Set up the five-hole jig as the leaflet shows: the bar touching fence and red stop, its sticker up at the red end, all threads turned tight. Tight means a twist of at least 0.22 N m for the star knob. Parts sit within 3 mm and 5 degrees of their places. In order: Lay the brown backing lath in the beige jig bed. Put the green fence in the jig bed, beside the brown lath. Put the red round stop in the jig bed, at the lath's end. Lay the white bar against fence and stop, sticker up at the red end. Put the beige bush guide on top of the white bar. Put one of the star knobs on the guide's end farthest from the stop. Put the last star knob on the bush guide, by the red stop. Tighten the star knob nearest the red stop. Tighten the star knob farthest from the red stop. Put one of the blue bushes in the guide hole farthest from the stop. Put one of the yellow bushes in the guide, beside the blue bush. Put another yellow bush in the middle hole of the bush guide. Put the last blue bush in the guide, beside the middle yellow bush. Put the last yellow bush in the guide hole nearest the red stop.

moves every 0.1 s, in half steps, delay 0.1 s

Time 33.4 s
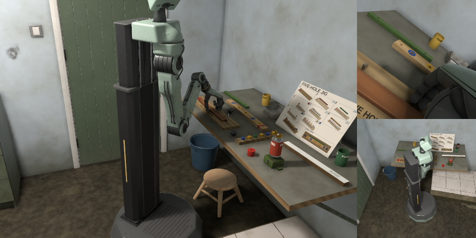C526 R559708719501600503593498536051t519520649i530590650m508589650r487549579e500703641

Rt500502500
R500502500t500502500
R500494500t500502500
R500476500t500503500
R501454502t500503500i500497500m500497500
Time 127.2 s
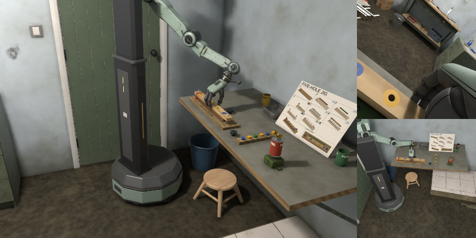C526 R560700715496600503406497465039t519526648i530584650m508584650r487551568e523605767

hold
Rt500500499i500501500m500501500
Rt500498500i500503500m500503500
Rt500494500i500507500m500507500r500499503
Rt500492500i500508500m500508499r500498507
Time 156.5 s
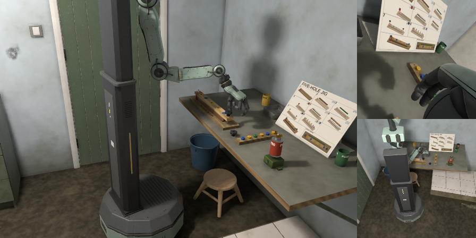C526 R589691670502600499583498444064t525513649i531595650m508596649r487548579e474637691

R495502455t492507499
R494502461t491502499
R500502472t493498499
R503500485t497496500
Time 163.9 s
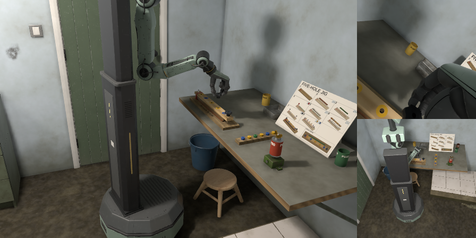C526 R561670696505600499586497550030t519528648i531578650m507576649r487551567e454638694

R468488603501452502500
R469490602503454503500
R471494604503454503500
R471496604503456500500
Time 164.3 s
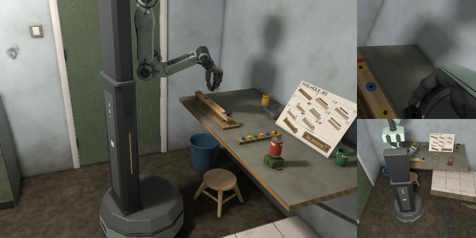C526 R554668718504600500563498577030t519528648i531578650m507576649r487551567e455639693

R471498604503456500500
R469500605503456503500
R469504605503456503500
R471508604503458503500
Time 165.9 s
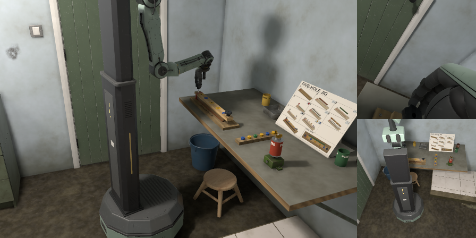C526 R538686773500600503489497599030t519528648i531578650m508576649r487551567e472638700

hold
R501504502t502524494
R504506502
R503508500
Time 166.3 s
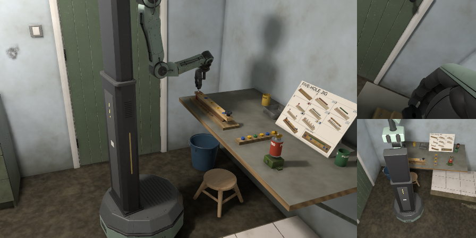C526 R539687773500600503489497599030t519528648i531578650m508576649r487552567e472638700

R500508500
R500508500
R500508500
R500508500
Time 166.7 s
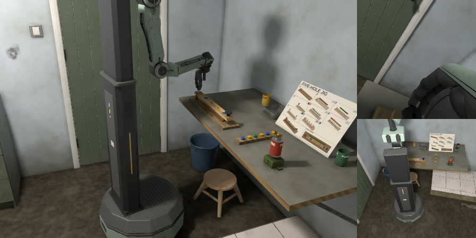C526 R539689773500600503490497599030t519528648i531578650m508576649r487552567e472638700

R500506500
hold
hold
R500500500
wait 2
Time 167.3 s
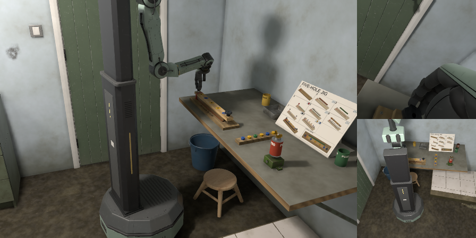C526 R539690773500600503490497599030t519528648i531578650m508576649r487552567e472638700

R500506500
R500510500
R500510500
R500508500498506501500
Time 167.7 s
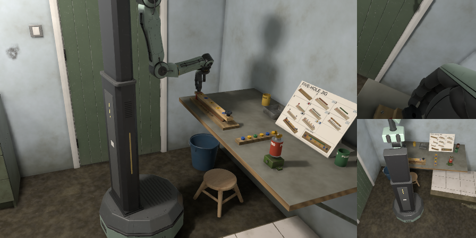C526 R539691773500600503490497599029t519528648i531578650m508576649r487552567e472638700

R500506500498532501500t503523494i497485495m500493498
R499504498500558500500t505527492i497482494m500491496
R499504498500564497500t505530491i497481494m500489496
R499504498500562497500t506532490i497480494
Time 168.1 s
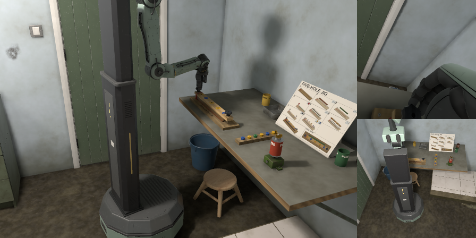C526 R539692773501600502524498597028t518530648i531578650m508575649r487552567e464638695

R497504500500558500500
R497504500500554500500i496480493
R497504500500552500500
R498504501502550499500
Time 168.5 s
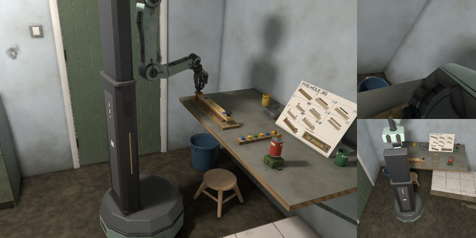C526 R539692772501600501558498582028t518529648i531578650m508575649r487552567e458639692

R498504501502550499500
R498504501500550500500
R498504501500550500500
R500504503499538498500
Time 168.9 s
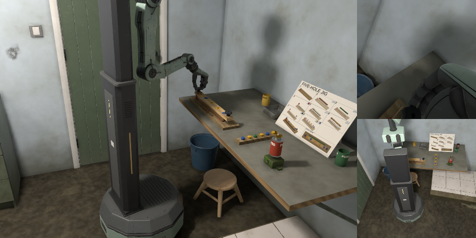C526 R539692772501600502584498555028t518529648i530578650m508574649r487552567e456638689

R500504503499518498500
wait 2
Rt505523494i498486496m500493497
Rt501507499i500496499m500498499
Rt500499500i500501500m500501500
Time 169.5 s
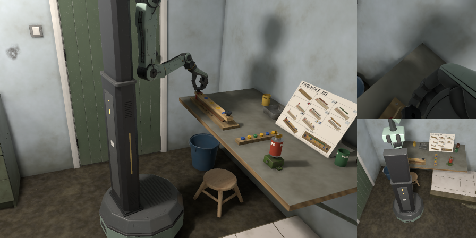C526 R539692772502600501590498544029t518528648i531578650m508575649r487552567e456639689

hold
Ri499501500m500501500
Rt501500500i500501500m500501500
Rt501498500i500503500m500504500
Rt502495500i500508500m500511500r500498504
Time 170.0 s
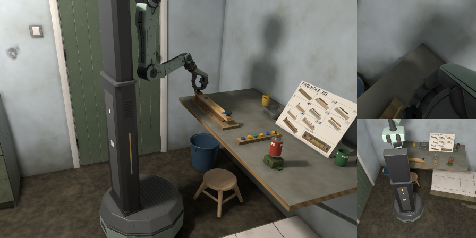C526 R539692772502600501590498544033t517526648i530580650m508577649r487552567e456639689

Rt502491500i500510500m500514500r500498506
Rt502491500i500511499m500513500r500499506
Rt501493500i500509499m500509500r500499507
Rt500497500i500506500r500499506
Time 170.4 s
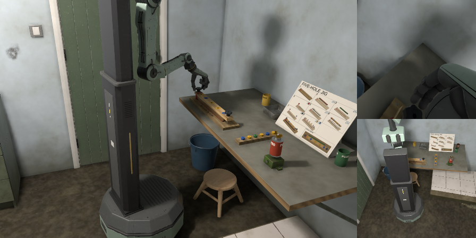C526 R539692773502600501590498544053t519518649i530590650m508591649r487550573e456639689

Rt500501500r500498505
Rt500501500
hold
hold
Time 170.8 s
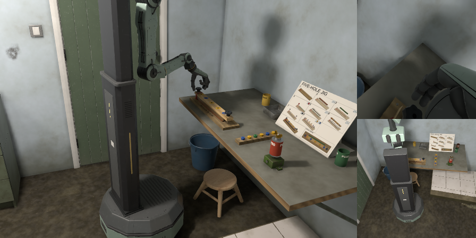C526 R539692772502600501590497544060t519516649i530596650m508595649r487548579e456639689

R503496510
R508494519
R513496528500496500500
R516500533500494500500
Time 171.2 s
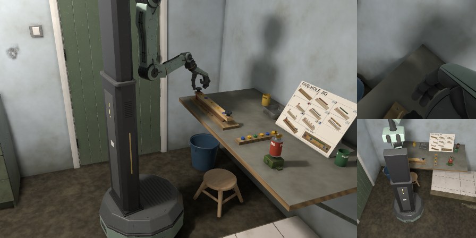C526 R540691776502600501589498545062t519515649i530596650m508595649r487548579e459639692

R523498535500492500500t500502500
R528500531500492500500t500505500
R535500521502492499500t499508500
R539500507502492499500t496510500
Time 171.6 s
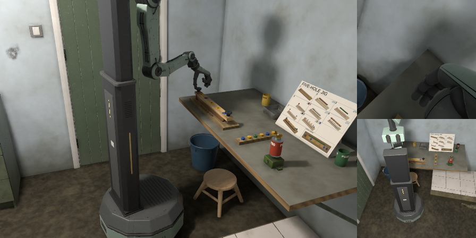C526 R545691783502600501587498550065t524512649i530596650m508595649r487548579e464638698

R538500490499492498500t494509500
R533500474499492498500t492505500
R517502463500490500500t492500499
R501502460500490500500t494497499
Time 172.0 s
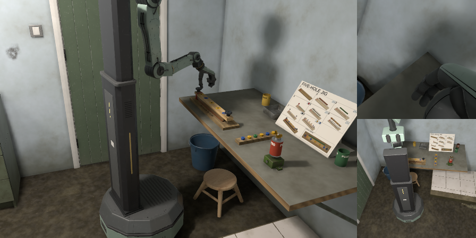C526 R552691780502600501584497555052t520524649i530596650m508595649r487548579e466638699

R487502462500492500500t495494500
R475502469500492500500t498492500
R465504482500492500500t500491501
R459504497500492500500t502491501
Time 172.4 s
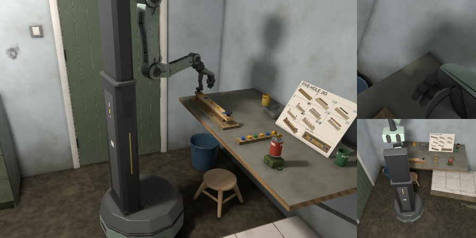C526 R549691774502600502581497559055t514521648i530596650m508595649r487548579e462639695

R460502511500492500500t504493501
R466500525500492500500t507496500
R478500536500492500500t508499500
R491500543500492500500t508502500
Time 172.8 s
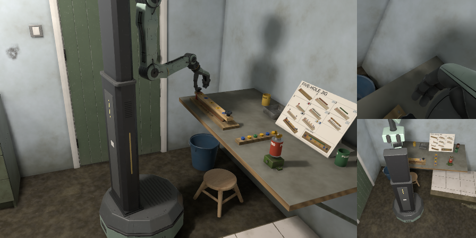C526 R541692778503600501576497565067t516509648i530596650m508595649r487548579e459639692

R510500541501492502500t506506500
R524500532501494502500t504508500
R535498521500494500500t501510500
R539498507502492499500t497510500
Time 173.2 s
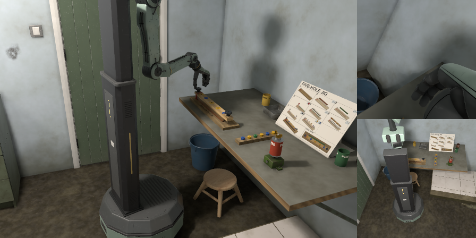C526 R544692785502600501573498569064t527512649i530596650m508595649r487548579e464638698

R536500491502492499500t494508500
R532500476500492500500t491504500
R518502465500490500500t490499500
R504502461500490500500t491496500
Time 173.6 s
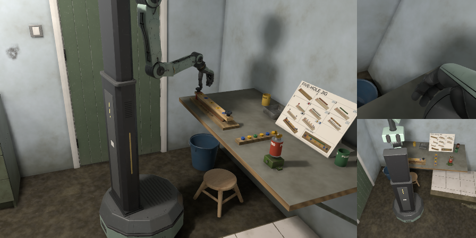C526 R551691781502600502568497573052t521525648i530596650m508595649r487548579e467638699

R487504462499492498500t494493500
R475502469499492498500t497491501
R463502483500492500500t500490501
R461502496500492500500t502491501
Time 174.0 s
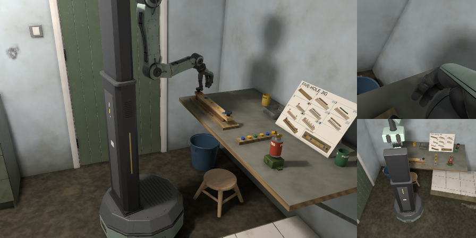C526 R546691775502600502563497577058t513519648i530596650m508595649r487548579e462639694

R460502511500492500500t505494500
R467500526500492500500t507497500
R478500536501492502500t508501500
R492500540501494502500t507504500
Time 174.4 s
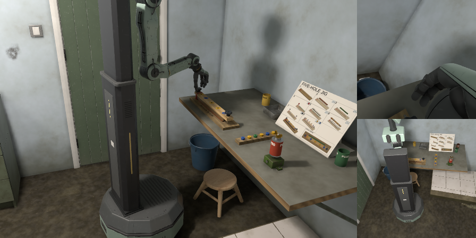C526 R539692779502600502558497581068t517508648i530596650m508595649r487548579e460639693

R510500541500494500500t505507500
R523498535500492500500t502509500
R535498521500492500500t499510500
R539498510500492500500t496510500
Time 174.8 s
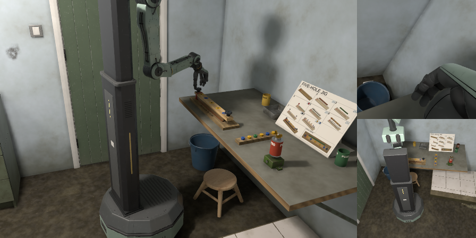C526 R542692786501600502554498584062t528515649i530596650m508595649r487548579e466638699

R530498502t492506500
Rt491502500
Rt492499500
Rt493496500
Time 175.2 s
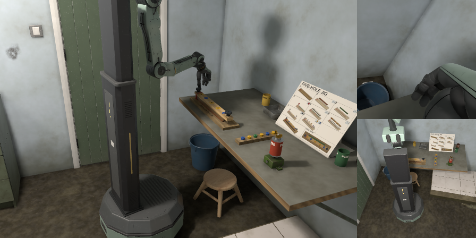C526 R545692787501600502552498585053t521523648i530596650m508595649r487548579e468638701

Rt494494500
Rt495493500
R510502490500498500500t496492500
R521502478500494500500t497491500
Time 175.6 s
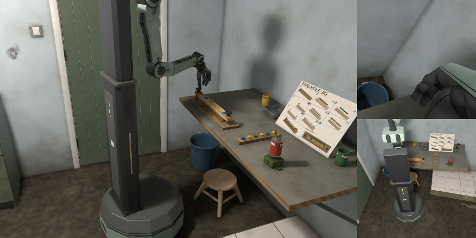C526 R545692787501600502552498585054t518523648i530596650m508595649r487548579e468638701

R519502466500492500500t497489500
R508502460500492500500t498488500
R491502461500492500500t500489500
R476502468500492500500t503491501
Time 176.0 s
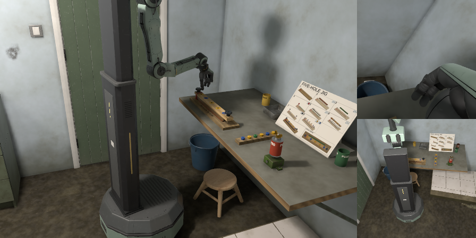C526 R548692779501600502546497589062t514515648i530596650m508595649r487548579e467638699

R467502478500492500500t504494501
R460502492500492500500t505497501
R462500507500492500500t505501500
R468500521500492500500t502506500
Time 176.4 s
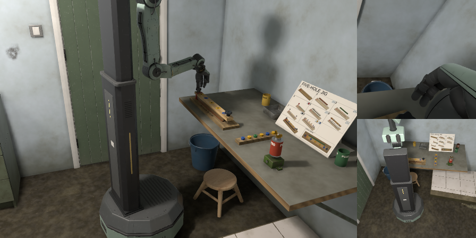C526 R541692776501600503541497591067t518509649i530596650m508595649r487548579e463639695

R478500530500494500500t501507500
R489500537500494500500t501509500
R502500537500492500500t501511500
R514498533500492500500t500512499
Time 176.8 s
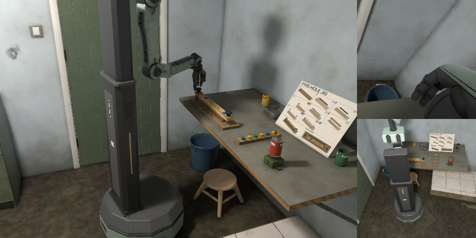C526 R536692783501600502536497593067t521510649i530596650m508595649r487548579e463638696

R520500525500492500500t497512499
R523498515501492502500
R522500505501492502500t494504499
R523500502502492499500t494500500
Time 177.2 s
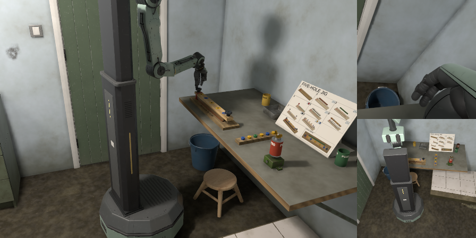C526 R540692788500600502530498595053t523523648i530596650m508595649r487548579e469638701

R522500498502490499500t494497500
R521500494500490500500t495495500
R518502491500492500500t495493500
R517502486500492500500t497492501
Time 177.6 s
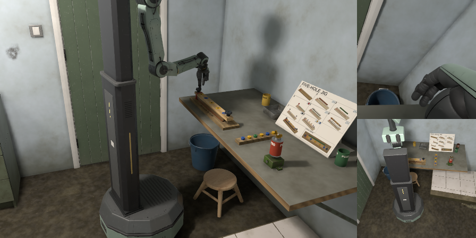C526 R544692787501600503524497597053t518523648i530596650m508595649r487548579e473637703

R513502481500492500500t498491501
R509502480500492500500t499491501
R504502479500492500500t501491500
R501502479500492500500t502492500
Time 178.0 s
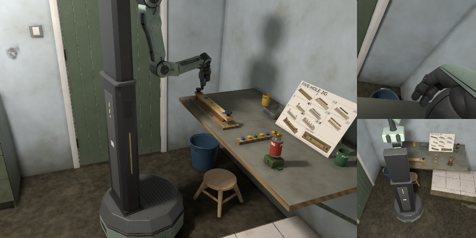C526 R546692784501600503518497598058t515519649i530596650m508595649r487548579e474637703

R497502477500492500500t504493500
R492500478498492501500
R489500480497494500500t504496501
R486500483500494500500t505498501
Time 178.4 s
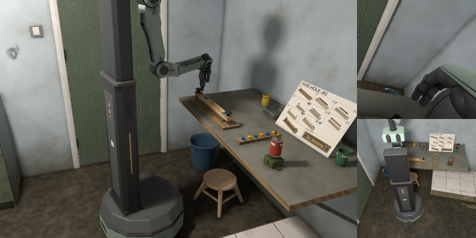C526 R545692780500600503512497599064t516513648i530596650m508595649r487548579e473637702

R481500487500492500500t505500501
R480500491500492500500t505502500
R478500495500492500500t504503500
R477500498500494500500t504503500
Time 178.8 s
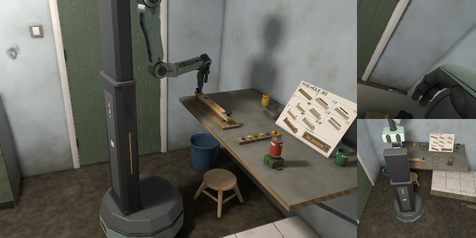C526 R540692777501600503505497600064t519512649i530596650m508595649r487548579e470638699

R477500500500494500500t504504500
R478500505498492501500t504505500
R477500503498492501500t503506499
R475500497500494500500t502506499
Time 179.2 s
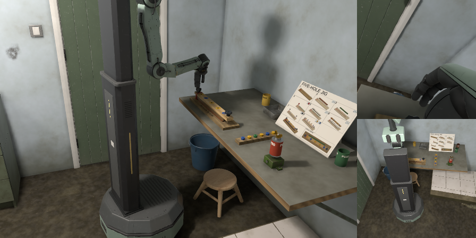C526 R535692777500600502499498600063t522513649i530596650m508595649r487548579e468638699

R479500494501494502500t500506499
R487500497501492502500t499503500
R494500499500494500500t497499501
hold
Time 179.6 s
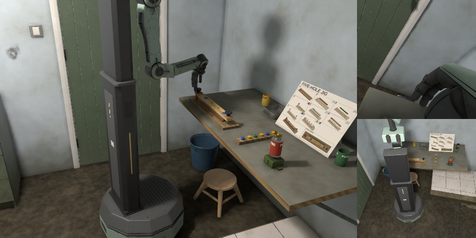C526 R532692776500600503494497600058t521518648i530596650m508595649r487548579e467638698

hold
R511500488
R521500478
R529500479
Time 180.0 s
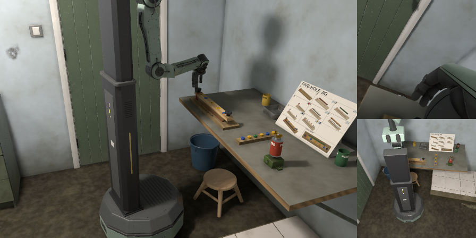C526 R534692774500600503494497600060t520517649i530596650m508595649r487548579e468638698

R532500489500494500500
R523504497500470500500
R508508501500448500500t500502500i500498500m500499501
R501504502500460500500t500505500i500495500m500495501
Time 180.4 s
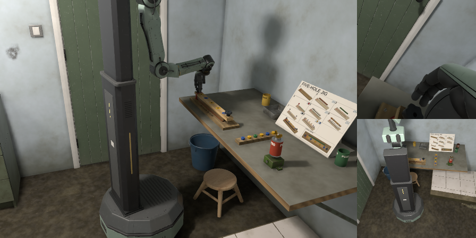C526 R539693773499600503473497596059t520517649i530596650m508595650r487548579e477637702

R500500500m500495500
Rt500505500i500495500m500494500
Rt500504500i500494500m500494500
Rt500505500m500495500
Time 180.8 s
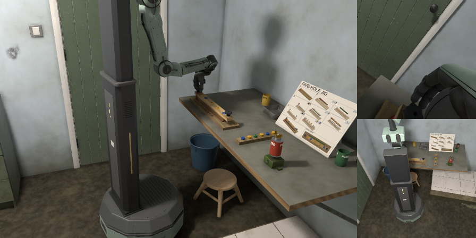C526 R538693772499600503467497594046t520523649i530589650m508588650r487548579e478636703

Rt500505500i500494500m500494500
Rt499505500i500494500m500494500
Rt499505500i500494500m500494500
Rt500500499i500494500m500494500
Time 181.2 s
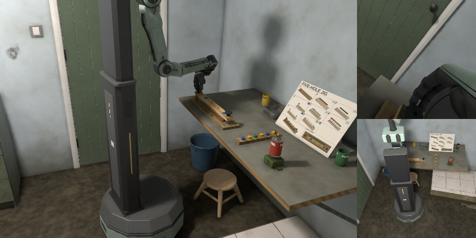C526 R539693773499600503467497594035t520527649i530582650m508581650r487548579e478636703

Ri500499499m500494499
Rt501514497i499493498m500495498r500500499
Rt502528493i499488496m500490495r500500497
Rt503532491i499486496m500488494r500500496
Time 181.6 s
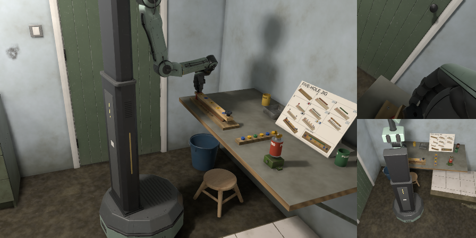C526 R539694773499600503467497594032t519529649i531581650m508578650r487548578e478636703

Rt502525494i499489497m500490496r500500496
Ri498488497r500500497
Rr500500497
Rr500501497
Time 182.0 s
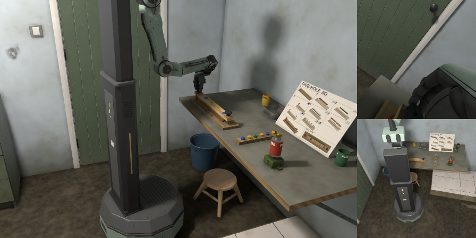C526 R539694772499600503467497594031t519529649i531581650m508579650r487548574e478636703

hold
R498500501500506500500r500501497
R498500501500534500500
R498500501500566500500t503528492i498487496m499488495r500501497
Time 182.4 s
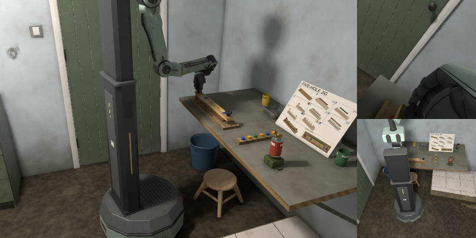C526 R539694773499600502472497596031t519529649i531580650m508578650r487549571e478636703

R497500500500574500500t504531491i498485496m499487495
R498500501502570499500t504534489i498484495m499485494r500501498
R498500501502566499500r500502499
R498500501502560499500t505534489
